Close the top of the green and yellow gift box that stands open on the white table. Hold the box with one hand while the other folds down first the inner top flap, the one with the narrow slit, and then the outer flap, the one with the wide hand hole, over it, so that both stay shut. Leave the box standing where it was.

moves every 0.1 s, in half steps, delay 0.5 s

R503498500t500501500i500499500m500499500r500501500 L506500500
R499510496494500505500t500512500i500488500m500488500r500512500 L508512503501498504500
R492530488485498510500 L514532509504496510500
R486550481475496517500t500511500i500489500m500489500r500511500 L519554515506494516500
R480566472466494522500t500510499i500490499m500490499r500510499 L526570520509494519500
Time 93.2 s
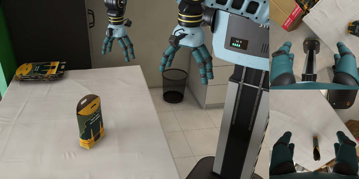C529 R481604523500600500579500439112t519434631i519566631m481566631r481434631e532525577 L534577425500600500421500561112t519566631i519434631m481434631r481566631e606545438

R478574469462494526500t500503500i500496500m500496500r500504500 L527578522511492522500
R477578467459494529500t500512501i500481501m500481501r500519501 L527582524513492523500
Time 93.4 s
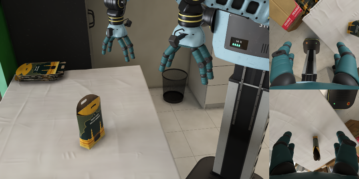C529 R481604523499600499579500439110t519437632i519563632m481563632r481437632e532525577 L534577425500600500421500561112t519566631i519434631m481434631r481566631e607545437

R477580467459494529500t500503500i500496500m500496500r500504500 L527584524511492525500
R478580466459492529500t500513499i500482499m500482499r500518499 L527586524511492525500
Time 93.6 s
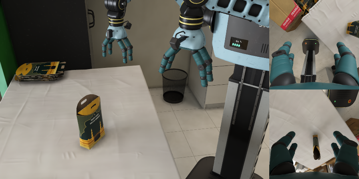C529 R480608522496600493580499440092t519446631i519555632m481555632r481445632e531526578 L535581426496600501420496560112t519566631i519434631m481434631r481566631e611547429

R478582466459492529500t500498499i500504499m500504499r500496499 L526586523511492525500
R478582466459494529500 L526586523513492523500
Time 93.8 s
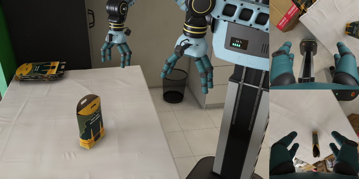C529 R477614519490598483581499441083t519451631i519550631m481550631r481450631e531529580 L537587427490599503419490558112t519566631i519434631m481434631r481566631e617550421

R478582466459494529500 L524586521513492523500
R478582466459494529500e444544467 L524586521513492523500
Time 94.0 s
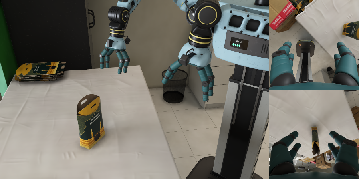C529 R475621516483594472582498443069t519456632i519542632m481542632r481458632e529532582 L538594429483598505419483556112t519566631i519434631m481434631r481566631e622554415

R479582468457494530500e439556461 L524586521511492525500
R482582468459494529500e445582474 L523588520510492523500
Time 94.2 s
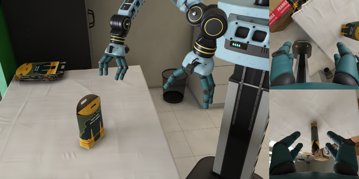C529 R473627513477589461584498445061t519460631i519537632m481537632r481463632e527536583 L540601431476597507419476553112t519566631i519434631m481434631r481566631e627559410

R482576473462494526500e459602493 L522578518510492520500
R484564479467496523500 L519566518509494519500
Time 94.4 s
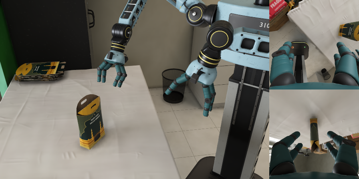C529 R470634510471582450585498447073t519455631i519544631m481544631r481456631e524540583 L541608433469595510420469550112t519566631i519434631m481434631r481566631e632563407

R491546487478498517500 L515544514506496513500
R496526493
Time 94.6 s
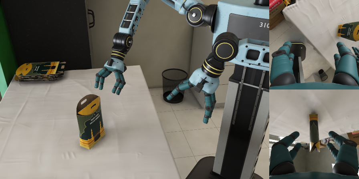C529 R468641506466573441586498449075t519454631i519545631m481545631r481455631e519544580 L543615435463592512421462547112t519566631i519434631m481434631r481566631e637568405

hold
hold
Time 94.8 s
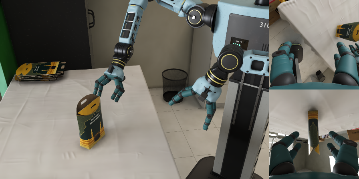C529 R467647503463563432587499451075t519454631i519545631m481545631r481455631e515552579 L544622436457589513422456545112t519566631i519434631m481434631r481566631e640572403

L503500500
hold
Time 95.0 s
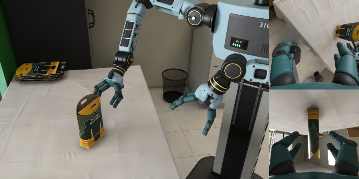C529 R465652501460555427588499452075t519454631i519545631m481545631r481455631e513559579 L545627437452587514424451542112t519566631i519434631m481434631r481566631e643575403

hold
hold
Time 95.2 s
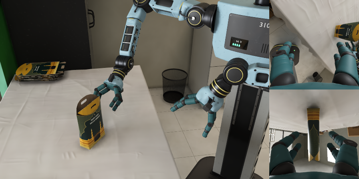C529 R465653501459553426588500452075t519454631i519545631m481545631r481455631e513562579 L545628438451586515424450542112t519566631i519434631m481434631r481566631e644576403

R506496500
L506498500
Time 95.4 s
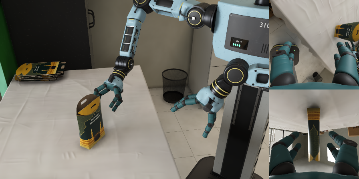C529 R465653501459553426588500452075t519454631i519545631m481545631r481455631e513562579 L545628438451586515424450542112t519566631i519434631m481434631r481566631e644576403

hold
R504496502
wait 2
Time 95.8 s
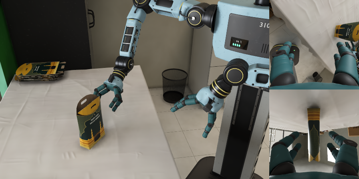C529 R465653501459553426588500452075t519454631i519545631m481545631r481455631e513562579 L545628438452586515424450542112t519566631i519434631m481434631r481566631e644576403

R500500497t500502500i500499500m500499500r500501500
R490516480t500505500i500495500m500495500r500505500
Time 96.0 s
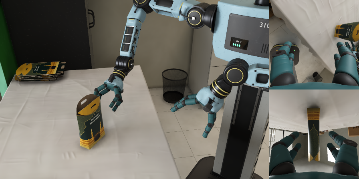C529 R465653501459553426588500452075t519454631i519545631m481545631r481455631e513561579 L546628438452586515424450542112t519566631i519434631m481434631r481566631e644576403

R477534459t500505500
R468546443t500505500
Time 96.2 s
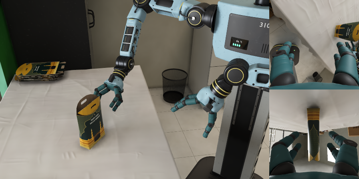C529 R465653501459553426588500452075t519454631i519545631m481545631r481455631e513561579 L546628438451586515424450542112t519566631i519434631m481434631r481566631e644576403

R464548438t500505500i500495500m500495500r500505500
R469542444t500505500i500495500m500495500r500505500
R477530456t500505500i500495500m500495500r500505500
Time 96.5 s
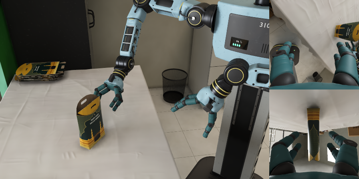C529 R465653501459553426588500452074t519455631i519545631m481545631r481455631e513563579 L546628438452586515424450542112t519566631i519434631m481434631r481566631e644576403

R487518474t500505500i500495500m500495500r500505500
Rt500505500i500495500m500495500r500505500
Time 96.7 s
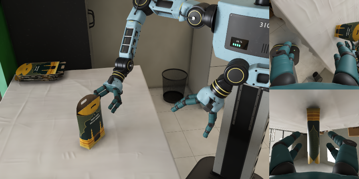C529 R463656497459553426588500452067t519459631i519542631m481542631r481458631e513570579 L546628438451586515424450542112t519566631i519434631m481434631r481566631e644576403

Rt500505500i500495500m500495500r500505500
Rt500505500i500495500m500495500r500505500
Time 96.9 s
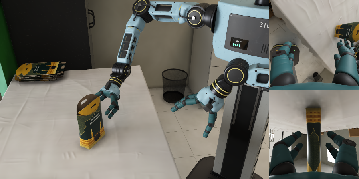C529 R460660492459553426588500452062t519462631i519540631m481540631r481460631e512579578 L546628438452586515424450542112t519566631i519434631m481434631r481566631e644576403

Rt500505500i500495500m500495500r500505500
Rt500505500i500495500m500499500r500505500
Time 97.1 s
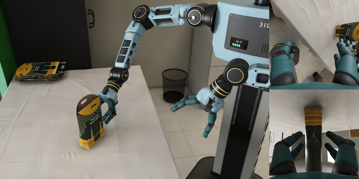C529 R458663488459553426588500452056t519465631i519537631m481537631r481463631e513583576 L546628438452586515424450542112t519566631i519434631m481434631r481566631e644576403

Rt500501500i500498500m500497500r500502500
Rt500504499i500492498m500491498r500507498
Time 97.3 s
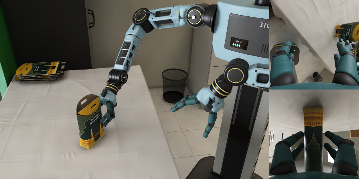C529 R457664487459553426588500452050t519468631i519534631m481534631r481466631e513584576 L546628438451586515424450542112t519566631i519434631m481434631r481566631e644576403

Rt500506498i500488497m500487497r500511497
hold
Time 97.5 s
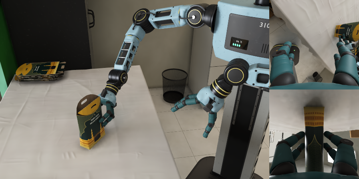C529 R457664487459553426588500452045t519471631i519531631m481532631r481468631e513584576 L546628438452586515424450542112t519566631i519434631m481434631r481566631e644576403

Ri500490498m500489498r500510498
Rm500490498
R516496494 L499500501
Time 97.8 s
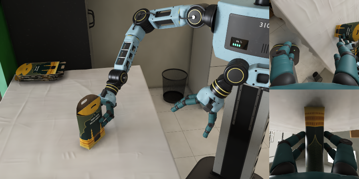C529 R457664487459553426588500452044t519471631i519531632m481532632r481469632e513584576 L546628438452586515424450542112t519566631i519434631m481434631r481566631e644576403

R539492484499500501500 L491504505
R570490470 L484506509
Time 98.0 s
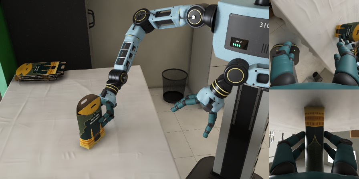C529 R457664487459553426588500452042t519472630i519529631m481530631r481470631e513584576 L546628438452586515424450542112t519566631i519434631m481434631r481566631e644576403

R596492461 L478508511
R616496453 L474510513
R626498450501500499500 L472512514
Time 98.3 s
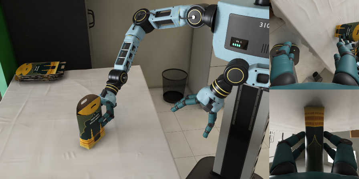C529 R457664487459553426588500452042t519472630i519530631m481530631r481470631e513584576 L546628438452586515424450542112t519566631i519434631m481434631r481566631e644576403

R631500449 L472514514
R631500449 L472514514
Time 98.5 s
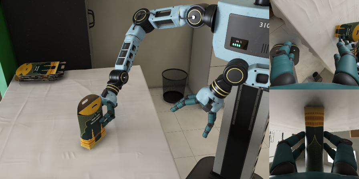C529 R460663486459553426588500452042t519472630i519530631m481530631r481470631e513583576 L545628438452586515424450542112t519566631i519434631m481434631r481566631e643576403

R631500449 L472514511
R629500447 L472514511
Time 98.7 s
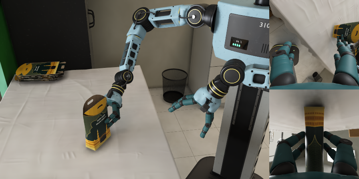C529 R466663483459552426587500452042t519472630i519530631m481530631r481470631e512582576 L543629439452586515424450542112t519566631i519434631m481434631r481566631e642577403

R619502451 L478516511
R597504459 L484516509
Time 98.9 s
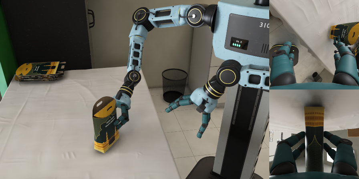C529 R478663478458553426587500451042t519472630i519530631m481530631r481470631e512584576 L540630440452586515424450542112t519566631i519434631m481434631r481566631e638578405

R568504474 L491514505
R538502485
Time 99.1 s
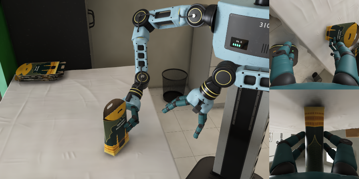C529 R489663474458553426587500451042t519472630i519530631m481530631r481470631e513587575 L538632441452586515424450542112t519566631i519434631m481434631r481566631e635578406

R517500495
hold
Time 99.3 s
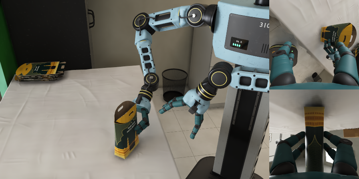C529 R499663470459553426587500451042t519472630i519530631m481530631r481470631e513592573 L535633442452586515424450542112t519566631i519434631m481434631r481566631e633579407

hold
hold
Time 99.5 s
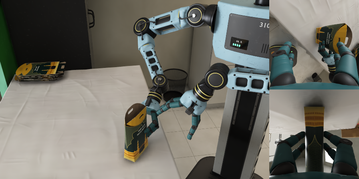C529 R505663467459553426587500451042t519472630i519530631m481530631r481470631e514595572 L534634442452586515424450542112t519566631i519434631m481434631r481566631e632579408

L493518504501502501500
L483538507500506500500
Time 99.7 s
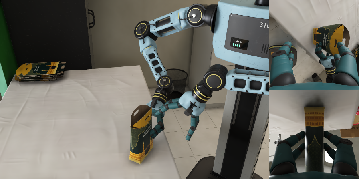C529 R509664466459553426587500451042t519472630i519530631m481530631r481470631e515597571 L533635443452586515424450542112t519566631i519434631m481434631r481566631e631580408

L472546514
L466542519
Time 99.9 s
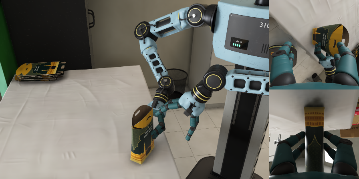C529 R510664465459553426587500451042t519472630i519530631m481530631r481470631e515598571 L533635443452586515424450542112t519566631i519434631m481434631r481566631e631580408

L462530523
L460520524
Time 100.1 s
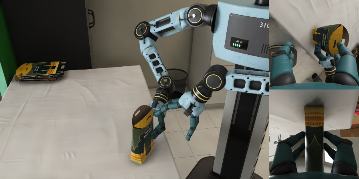C529 R510664465459553426587500451042t519472630i519530631m481530631r481470631e515597571 L533636443451586515424450542112t519566631i519434631m481434631r481566631e631580408

L463516525
L465518523
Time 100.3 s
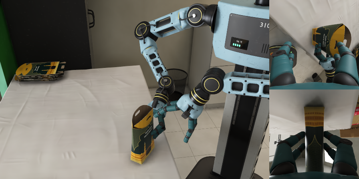C529 R510664465459553426587500451042t519472630i519530631m481530631r481470631e515597571 L530640444452586516425450544112t519566631i519434631m481434631r481566631e629582410

L469524519
L475528517
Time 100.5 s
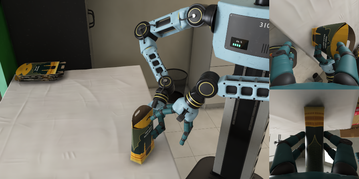C529 R510664465459553426587500451042t519472630i519530631m481530631r481470631e515597571 L527643445452586516425451544112t519566631i519434631m481434631r481566631e625584413

L485526510
L493522507
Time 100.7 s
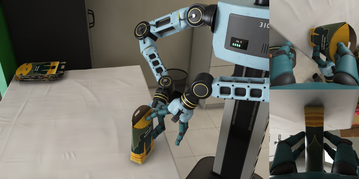C529 R510664466459553426587500451042t519472630i519530631m481530631r481470631e515597571 L524644447453586516425451544112t519566631i519434631m481434631r481566631e624585414

hold
L503502503
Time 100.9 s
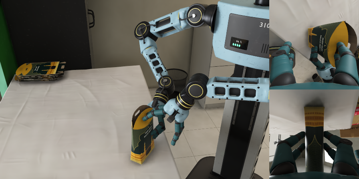C529 R510664466459553426587500451042t519472630i519530631m481530631r481470631e515597571 L521646449453586516425451544112t519566631i519434631m481434631r481566631e619586418

L506472500
L507442499
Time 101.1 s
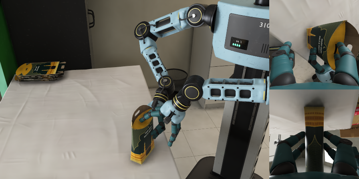C529 R510664466459553426587500451042t519472630i519530631m481530631r481470631e515597571 L519648450453587516425451544112t519566631i519434631m481434631r481566631e618587419

L501418501
L491412508
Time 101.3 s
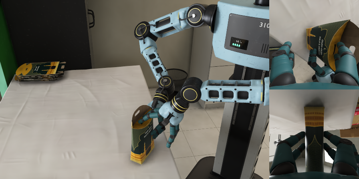C529 R510664466459553426587500451042t519472630i519530631m481530631r481470631e515598571 L518650450452586516425450544112t519566631i519434631m481434631r481566631e617588421

L473434518
L459464529
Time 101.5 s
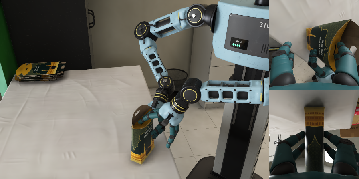C529 R510664465459553426587500451042t519472630i519530631m481530631r481470631e515598571 L518650451452586516425450544112t519566631i519434631m481434631r481566631e617588421

L454504530
L462530526
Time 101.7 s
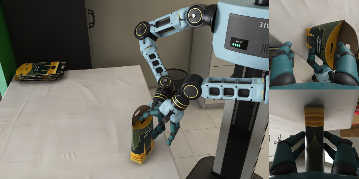C529 R510664465459553426587500451042t519472630i519530631m481530631r481470631e515598571 L518643451452586516425450544112t519566631i519434631m481434631r481566631e618585419

L478532517
hold
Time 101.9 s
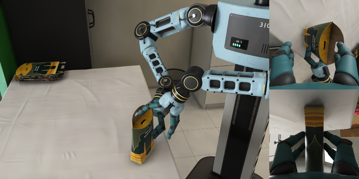C529 R510664465459553426587500451042t519472630i519530631m481530631r481470631e515597571 L517637451452586516425450544112t519566631i519434631m481434631r481566631e616582420

hold
L503502500
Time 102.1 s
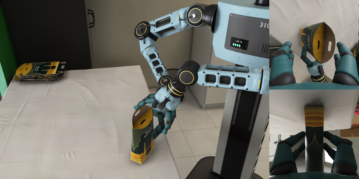C529 R510664466459553426587500451042t519472630i519530631m481530631r481470631e515598571 L513636454452586516425451544112t519566631i519434631m481434631r481566631e612581424

hold
hold
